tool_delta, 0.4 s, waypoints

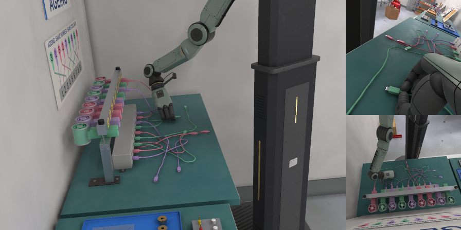R -49 717 1697, 26 96 2, 8 0 -100, 0, tips 22 45 128, 25 65 130, 8 52 89, -13 49 79. Base. Camera 713, -3 38 93, 100 7 0

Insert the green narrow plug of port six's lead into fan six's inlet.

R504501489t501503499i501497499m500500493r500500494 B500500500
